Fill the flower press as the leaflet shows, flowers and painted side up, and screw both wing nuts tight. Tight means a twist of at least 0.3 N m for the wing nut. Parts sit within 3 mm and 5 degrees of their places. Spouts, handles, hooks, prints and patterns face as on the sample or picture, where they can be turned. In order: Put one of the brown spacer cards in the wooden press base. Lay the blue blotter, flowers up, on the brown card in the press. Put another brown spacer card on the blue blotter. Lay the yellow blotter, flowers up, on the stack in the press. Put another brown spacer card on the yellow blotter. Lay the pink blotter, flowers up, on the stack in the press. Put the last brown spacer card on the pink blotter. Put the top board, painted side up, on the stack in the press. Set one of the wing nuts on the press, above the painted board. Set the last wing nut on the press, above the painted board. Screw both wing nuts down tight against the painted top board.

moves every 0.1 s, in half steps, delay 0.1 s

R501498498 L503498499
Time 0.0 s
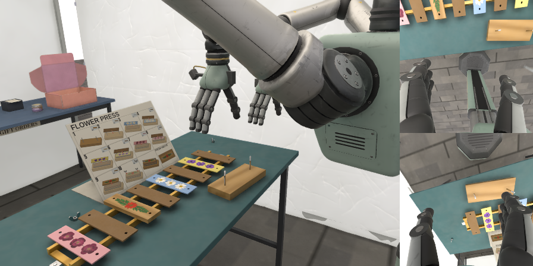C519 R560575518501600500428501431126t500425645i523574647m500574647r477574647e629482535 L511557444500600500572500569126t500576645i523426647m500426647r477426647e483472375

B504498501
B513494505
B525489510
L497502507 B536485514
R499504508 B545482516
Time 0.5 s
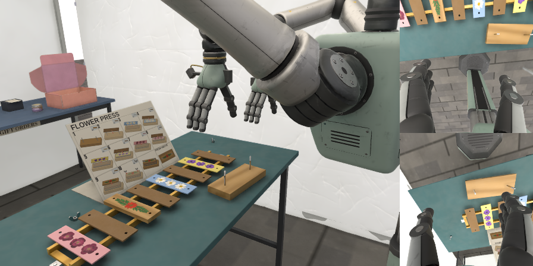C519 R553575526501600501430501429126t500425645i523574647m500574647r477574647e621482545 L507557450500600501570499571126t500576645i523426647m500426647r477426647e480472382

B548480517
B547480517
B542482516
B534486513
B523490509
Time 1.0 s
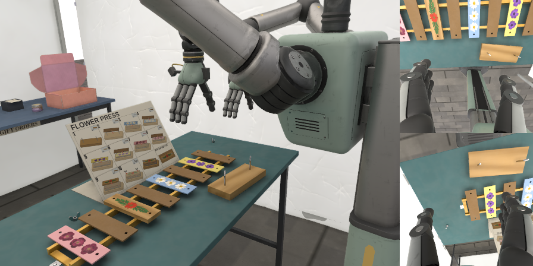C519 R536576548501600500434501425126t500425645i523574647m500574647r477574647e604482570 L494557470500600500566500575126t500576645i523426647m500426647r477426647e472472398

B510496504
R503496493
hold
hold
hold
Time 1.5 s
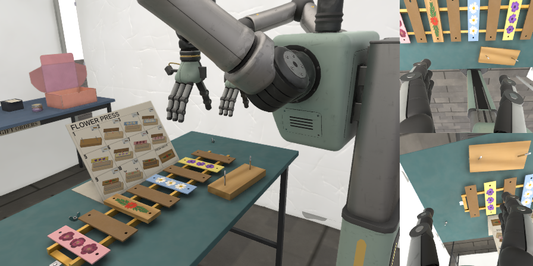C519 R535575548501600501435501424126t500425645i523574647m500574647r477574647e602482572 L493557470500600501566500575126t500576645i523426647m500426647r477426647e471472399

hold
hold
hold
hold
hold
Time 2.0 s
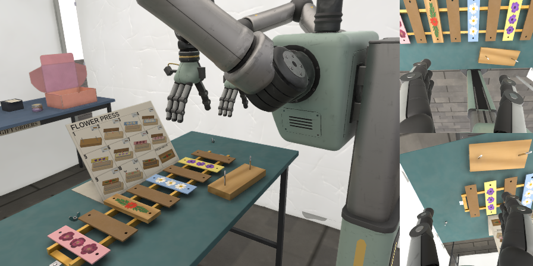C519 R534575549501600500435501424126t500425645i523574647m500574647r477574647e601482572 L493557471500600500566500575126t500576645i523426647m500426647r477426647e471472400

R498504499500486500500t500501500i500499500m500499500r500499500 L499508502500486500500t500499500i500501500m500501500r500501500e504494506
R492512503500468500500t500504500i500496500m500496500r500496500 L495518507500468500500t500495500i500505500m500505500r500505500e506490511
R489516506500454500500t500508500i500492500m500492500r500492500 L492526510499452502500t500492500i500508500m500508500r500508500e500498517
R487518506499444502500t500510500i500490500m500490500r500490500 L492530510499442502500t500490500i500510500m500510500r500510500e489510521
R487520506499438502500t500510500i500490500m500490500r500490500 L494534510500438500500t500490500i500510500m500510500r500510500e484518524
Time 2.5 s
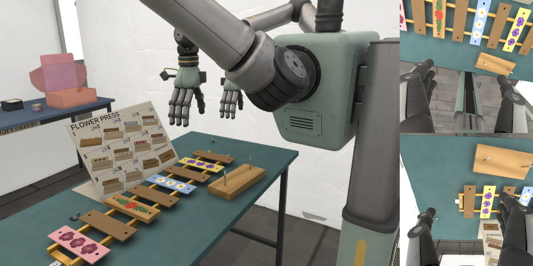C519 R532578550501600500457501410119t500430645i523567647m500567647r477567647e599482572 L491561473500600500543500590120t500570645i523433647m500433647r477433647e472471402

R487522506500436500500t500508499i500490499m500490499r500490499 L494534510500438500500t500491500i500510500m500510500r500510500e484518524
R487522506500434500500t500507499i500490499m500490499r500490499 L492534510500436500500t500493500i500511500m500511500r500511500e486520524
R486522507499436502500t500506500i500491500m500491500r500491500 L492534510499434502500t500494500i500510500m500510500r500510500
R486520507501436503500t500507500i500496500m500496500r500496500 L493534512499434502500t500494500i500504500m500504500r500504500
R486520507502436501500t500508500i500497500m500497500r500497500 L493534512500436500500t500493500i500503500m500503500r500503500
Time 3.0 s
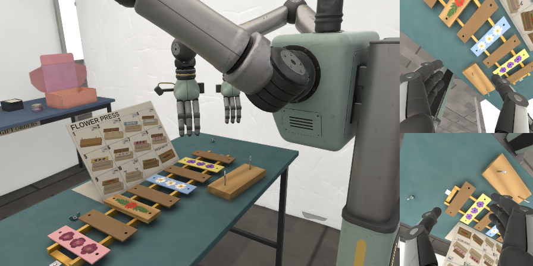C519 R528585553501600500521500402092t500442645i523552647m500552647r477552647e594484571 L489572476500600499478501598092t500558646i523448647m500448647r477448647e467477409

R487522506500436500500t500499500i500497500m500497500r500497500 L492534510500436500500t500502500i500501500m500501500r500501500
R487522506500436500500t500498500i500499500m500499500r500499500e479518504 L492534510500436500500t500498500i500504500m500504500r500504500e487520521
R486520507500436500500t500500499i500499500m500499500r500499500e481520505 L491534511500436500500t500500499i500501500m500501500r500501500e489520521
R486522507500436500500t500503499e478512500 L493534512499436502500t500495499e487522521
R486522507500436500500t500506500i500497500m500497500r500497500e478516500 L494534510499436502500i500501500m500501500r500501500e487526521
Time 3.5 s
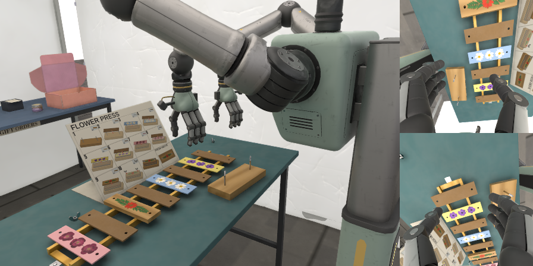C519 R524590555501600500569499428089t500444645i523550646m500550646r477550646e590487572 L486581480501600499431502572087t500555645i523451647m500451647r477451647e464482413

R487520506500436500500t500503500i500499500m500499500r500499500e481524505 L492534510502436501500t500492500i500504500m500504500r500504500e487528516
R487522506500436500500t500502500i500501500m500501500r500501500e480518501 L491534511502436501500t500499500i500499500m500499500r500499500e487528516
R487522506500436500500t500501500i500501500m500501500r500501500e478510495 L493534512500436500500e488528519
R487520506500436500500e480522503 L494534510500436500500i500498500m500498500r500498500e489528517
R486520507502436501500e480522503 L492534510500436500500t500501500e490528515
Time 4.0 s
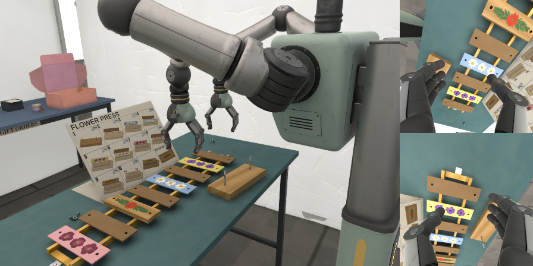C519 R520597557502600500598498480084t500448645i523550646m500550646r477550646e584491571 L484590483502600499402502520083t500551645i523451647m500451647r477451647e461489418

R486522507502436501500 L491534511500436500500e489532517
R485522505500436500500e477516497 L492534510502436501500e490530513
R487520506500436500500e480524501 L492534510502436501500
R486520507500436500500 L492534510500436500500
R488522508502436501500e478518495 L493534512500436500500
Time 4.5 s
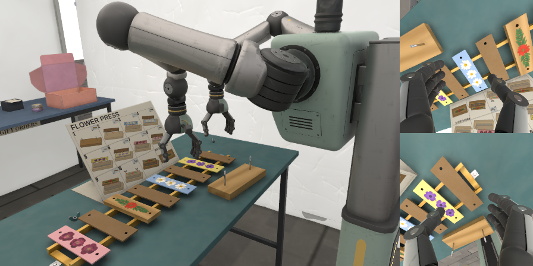C519 R515603559502600501592498539084t500448645i523550646m500550646r477550646e580496572 L481600486502600501408502460084t500552645i523450647m500450647r477450647e458496422

R484526507502438501500e479526498 L492538514502438501500e487546512
R477540510502442501500e470538499 L486554518502442501500e489554517
R472556515500450500500e465552497 L482568523502452501500
R472564517500466500500e462554493 L481570525502470501500
R475560514502484501500e463546489 L484560524500486500500
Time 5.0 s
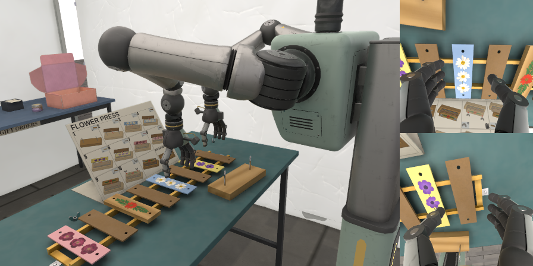C519 R509614562502600502560497580084t500448645i523550646m500550646r477550646e573504571 L477615492502600502440503420084t500552645i523450647m500450647r477450647e455508427

R481542510e471536491 L487542516
R490526504 L494528510
R496512500 L498512504502500501500
hold
R503498499500500500500
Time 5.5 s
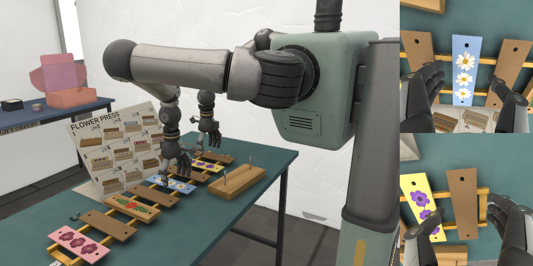C519 R505623564502600503557497582084t500448645i523550646m500550646r477550646e567512569 L474624496502600502443503418084t500552645i523450647m500450647r477450647e456515432

hold
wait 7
R503498497 L503498499
hold
R503496499
hold
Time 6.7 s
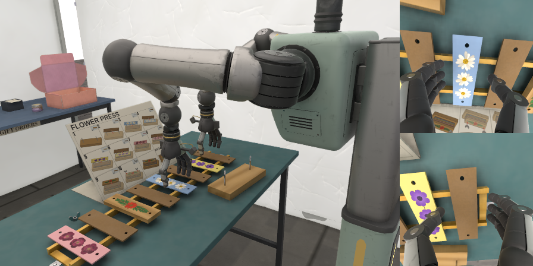C519 R505623564502600503557497582084t500448645i523550646m500550646r477550646e567512569 L474624496502600502443503418084t500552645i523450647m500450647r477450647e455515432

hold
R507504494t500503500i500498500m500498500r500498500 L503498499
R513510488t500506500i500495500m500495500r500495500
R517514485501498498500i500495500m500495500r500495500
R516518487i500495500m500495500r500495500
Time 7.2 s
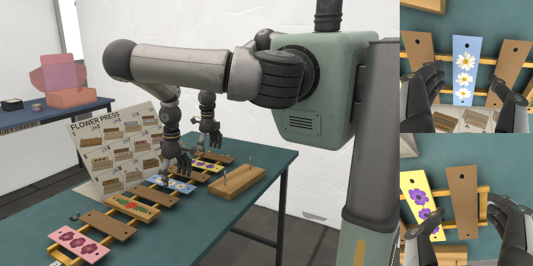C519 R506625563502600503557497582078t500451645i523547646m500547646r477547646e568512570 L474624496502600502443503418084t500552645i523450647m500450647r477450647e455515432

R512520492i500495500m500495500r500495500
R506516496t500502500
R503510499t500502500i500498500m500498500r500498500
R503506499t500503500
Rt500502500i500498500m500498500r500498500
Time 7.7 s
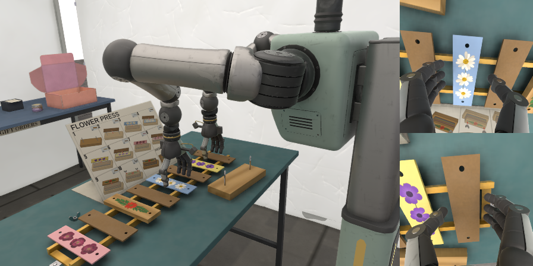C519 R508629562503600503556496582070t500454645i523542646m500542646r477542646e567515570 L474624496502600502443503418084t500552645i523450647m500450647r477450647e455515432

R501500498t500505500i500496500m500496500r500496500
Rt500501500i500499500m500499500r500499500
Rt500501500i500501500m500501500r500501500
Rt500501500i500498500m500498500r500498500
Rt500505500i500495500m500495500r500495500
R503500499
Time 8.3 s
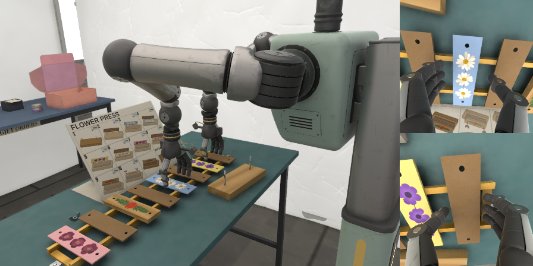C519 R508629561503600503556496582065t500457645i523540646m500540646r477540646e567515570 L474624496502600502443503418084t500552645i523450647m500450647r477450647e455515432

R503498499t500505500i500495500m500495500r500495500
Rt500505500i500495500m500495500r500495500
Rt500505500
R503492499t500504500i500499500m500499500r500499500
R503478499t500508499i500498500m500498500r500498500
R501460498t500512498i500496499m500496499r500496499
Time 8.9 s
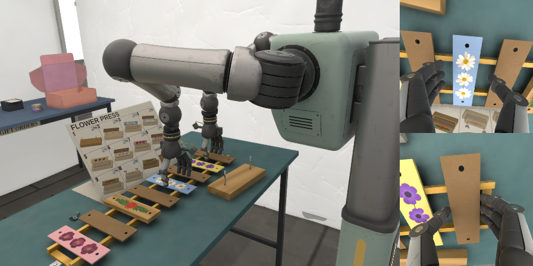C519 R508628562503600503556496583055t500461645i523534647m500534647r477534647e568514570 L474624496502600502443503418084t500552645i523450647m500450647r477450647e455515432

R501432498500502500500i500495499m500495499r500495499
R502410494500506500500t500512498i500493499m500493499r500493499
R510414480500526500500
R519434463498546499500
R522464455498556499500
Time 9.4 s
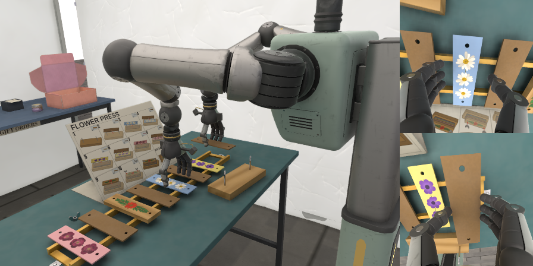C519 R509611560502600503563496577053t500463645i523534647m500534647r477534647e572505571 L474624496502600502443503418084t500552645i523450647m500450647r477450647e455515432

R521488453500560500500
R522500451500562500500e499510502
R524500451500562500500e499508502
R522498451500562500500
R524498451498564499500
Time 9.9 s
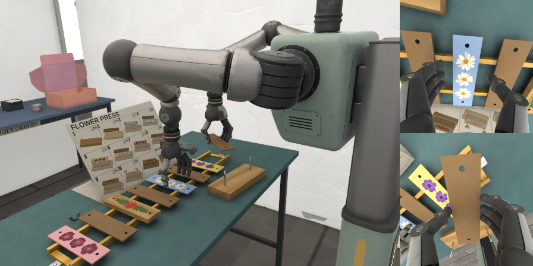C519 R515607546503600502596496527053t500463645i523534647m500534647r477534647e575505572 L474623496502600502443503418084t500552645i523450647m500450647r477450647e455515432

R524498451498562499500
R522498451500562500500e490492492
R522498451500562500500e489486489
R522498451498562499500e491500494
R522498455499558497500
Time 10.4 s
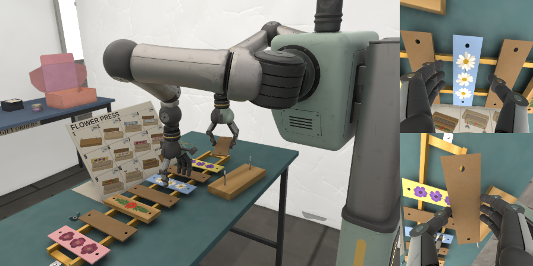C519 R521607533503600500595497469053t500463645i523534647m500534647r477534647e574505572 L474624496502600502443503418084t500552645i523450647m500450647r477450647e455515432

R522500457501554498500
R522502455500542500500
R523504453498530499500
R520506461498516499500
R513506473
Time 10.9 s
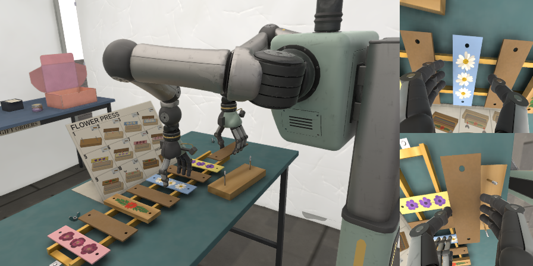C519 R527608521504600498576496435053t500463645i523534647m500534647r477534647e571509571 L474624496502600502443503418084t500552645i523450647m500450647r477450647e455515432

R508502486
R504500495
hold
hold
hold
hold
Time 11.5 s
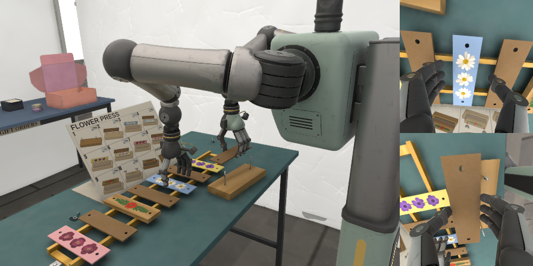C519 R528609519504600498575496434053t500463645i523534647m500534647r477534647e570509571 L474624496502600502443503418084t500552645i523450647m500450647r477450647e455515432

hold
R503498499502500501500
hold
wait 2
R505500489 L496504505t500496500i500503500m500503500r500503500
R512500477 L491510511t500494500i500504500m500504500r500504500
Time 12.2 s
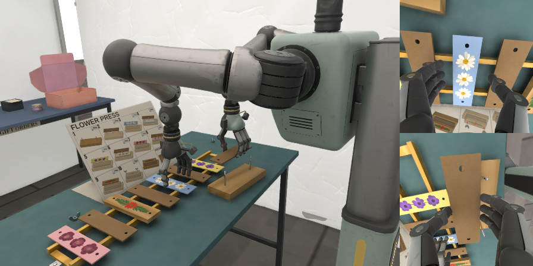C519 R528609519503600499575497434053t500463645i523534647m500534647r477534647e570509570 L474624496502600502443503418084t500552645i523450647m500450647r477450647e456515432

R517502464498500499500 L490516513502500501500t500495500i500504500m500504500r500504500
R522502457 L490520513i500504500m500504500r500504500
R521504459 L493520508t500498500i500505500m500505500r500505500
R516504466 L497518503
R512506477498502499500 L503512499t500498500
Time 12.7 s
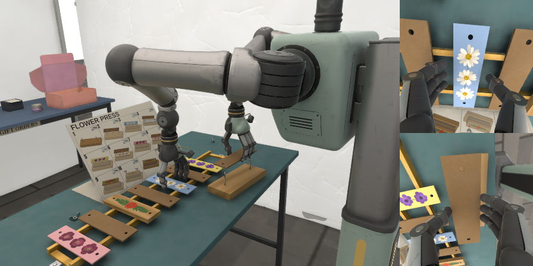C519 R532610510504600498575496434053t500463645i523534647m500534647r477534647e566510568 L471628499501600503443503418074t500547645i523456647m500456647r477456647e456518435

R507508488e496502498 L503506499t500497500
R504512495 L503502499t500501500
R503514499 Lt500496500i500503500m500503500r500503500
R503514499 Lt500498500i500501500m500501500r500501500
R503512499 Lt500496500i500502500m500502500r500502500
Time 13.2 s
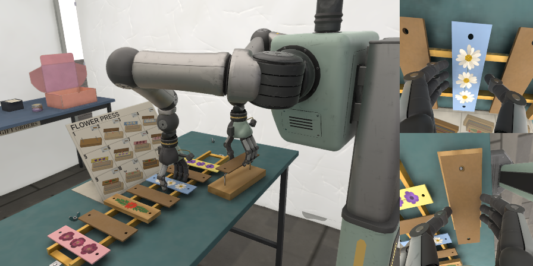C519 R533613507504600497575495434053t500463645i523534647m500534647r477534647e563513567 L471630499501600503443503418068t500544645i523459647m500459647r477459647e456520435

R503508499 Lt500499500i500499500m500499500r500499500
hold
Rt500496501i500502501m500502501r500502501
hold
hold
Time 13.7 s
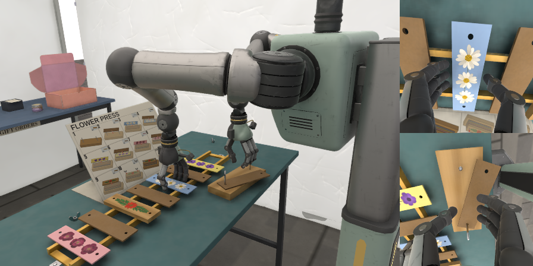C519 R533615507504600497575495434038t500473643i523528646m500528646r477528646e563514567 L471630499501600503443503418066t500543645i523459647m500459647r477459647e456520435

hold
R502482501r500501500
R498466504
R493468517
R488480534
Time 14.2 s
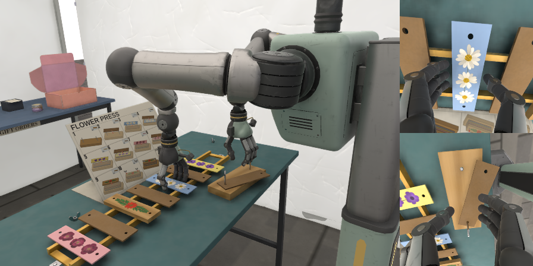C519 R533610507504600497575495434046t500467645i523531647m500531647r477531647e565510568 L471630499501600503443503418066t500543645i523459647m500459647r477459647e456520435

R483490547502498501500
R482496549
R487500538500500500500
R489500526
R495498513
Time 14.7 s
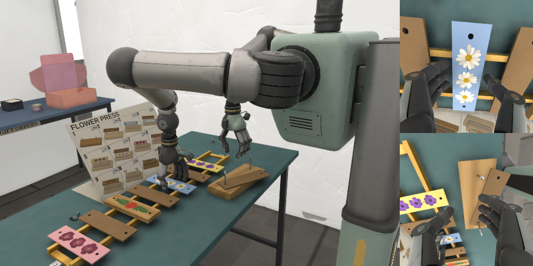C519 R529609518504600498575495434046t500467645i523531647m500531647r477531647e570509571 L471630499501600503443503418066t500543645i523459647m500459647r477459647e456520435

hold
hold
hold
R503500499
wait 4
Rt500498501i500504501m500503500r500504501
Rt500490503i500517502m500513502r500517502
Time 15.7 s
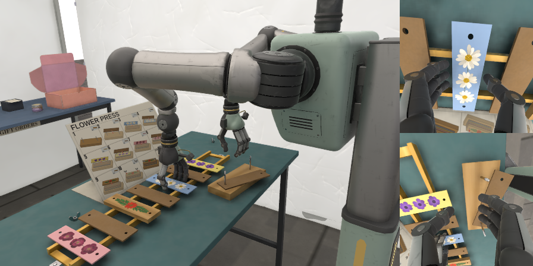C519 R528609520504600497575495434046t500467645i523531647m500531647r477531647e571509571 L471630499501600503443503418066t500543645i523459647m500459647r477459647e456520435

Rt500476504i500542499m500525503r500545498
Rt500463500i500555490m500536500r500558487
Rt500468498i500546486r500552481
Rt500477496i500528486m500519497r500526487
Rt500490498i500513491m500509498r500512492
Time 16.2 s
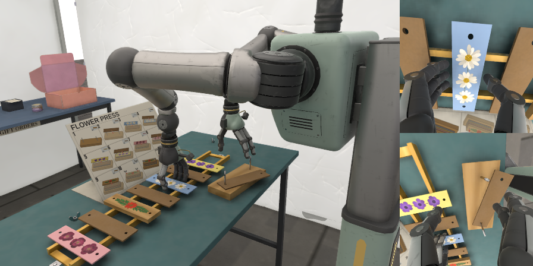C519 R528609520504600497575495434117t500433647i523588640m500567648r477593636e571509571 L471630499501600503443503418066t500543645i523459647m500459647r477459647e456520435

Rt500494499i500511492r500506495
Rt500495498
R507498488502508501500t500502499i500505496m500497500
R516498466503522503500t500507499m500493499r500502498e485492490 L502500501
R526502441503534503500t500510500m500491500r500501499e469480475 L502502501
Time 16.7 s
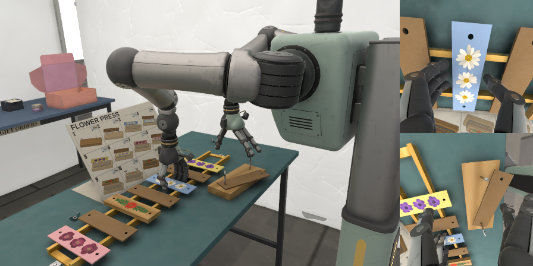C519 R529609518503600498572496431126t500427645i523602630m500571647r477602630e570509570 L471630499501600503443503418066t500543645i523459647m500459647r477459647e456520435

R533512425505542504500t500511499m500490499e450492463
R533528425504538502500t500509500m500490500e443516460
R527540440502526501500t500508500m500489500
R519540463500514500500t500506500m500489500
R513532479t500506500m500489500
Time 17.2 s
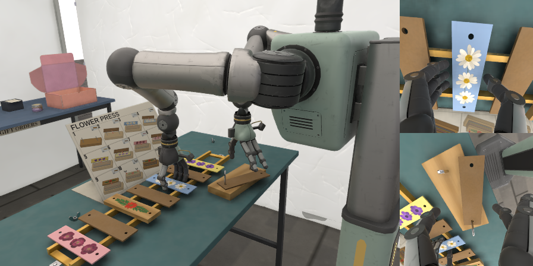C519 R535614502501600501549501413100t500439645i523600632m500557647r477602629e559510562 L471631499501600503443504418066t500543645i523459647m500459647r477459647e456520435

R508520490t500506500m500489498
R504508495t500507499m500489493
Rt500508500m500491493
Rt500509499
Rt500509496m500497496
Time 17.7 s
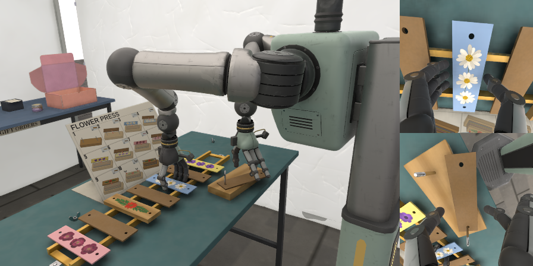C519 R536619499501600501548501412072t500449645i523600632m500539641r477602629e556515560 L471631499501600503443503418066t500543645i523459647m500459647r477459647e456520435

Rt500509493m500499497
Rt500507494m500500499
Rt500506502i500501499m500490497r500498502
Rt500499500i500503497m500500499r500501500
Rt500502496m500501500
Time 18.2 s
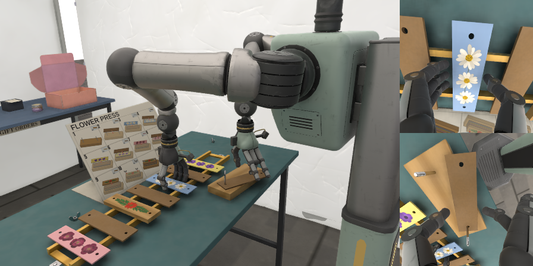C519 R536619499501600501548500412055t500460641i523600632m500533637r477602630e556515561 L471631499501600503443503418066t500543645i523459647m500459647r477459647e456520435

Rt500506497i500502499m500495499r500498501
Rt500500497i500504496m500503501r500500499
Rt500499497i500503497r500502498
R503508499t500496500i500502498m500507503
R502524501502500501500t500497501m500504503r500504496
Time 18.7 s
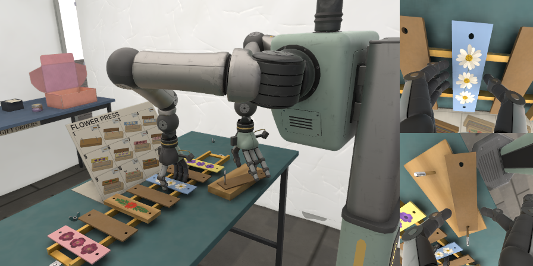C519 R536619499501600501548501412054t500463637i523602630m500535637r477599633e556515561 L471631499501600503443503418066t500543645i523459647m500459647r477459647e456520435

R501534503502498501500r500504496
R501534503
R500530500r500502498
R502522501
R503518499
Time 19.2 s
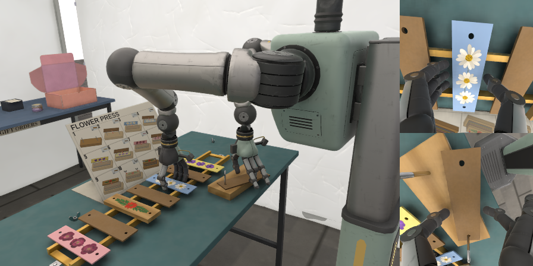C519 R536628500501600502548501413062t500459639i523602629m500539640r477599632e554522560 L471631499501600503443503418066t500543645i523459647m500459647r477459647e456520435

R503516499
R503518497t500499501r500502498
Rt500499502
hold
Rt500498504r500505495
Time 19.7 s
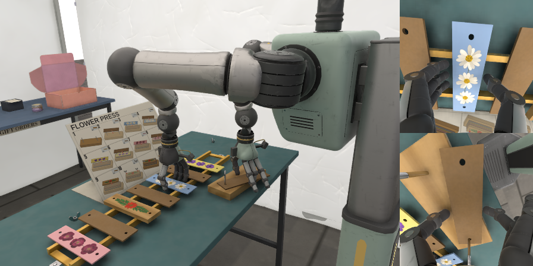C519 R536629500499600504548504412061t500460636i523602629m500539640r477597634e553522559 L472631499501600503443503418066t500543645i523459647m500459647r477459647e456520435

R505514498
Rt500503498m500497496
Rt500507493m500493491
Rt500510493m500491491
Rt500512495m500490494
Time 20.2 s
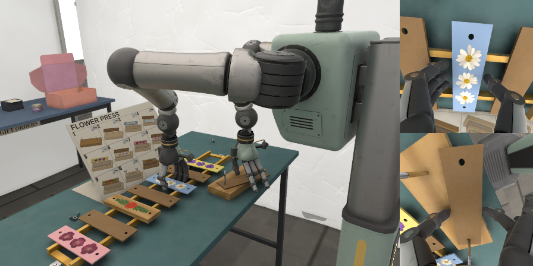C519 R536630500499600504548504413054t500462633i523602629m500534634r477598633e553523559 L471631499501600503443503418066t500543645i523459647m500459647r477459647e456520435

Rt500507502m500496501
Rt500500506i500497503m500495501r500503497
Ri500496504r500502498
Ri500495504
R503508497i500498501r500502498
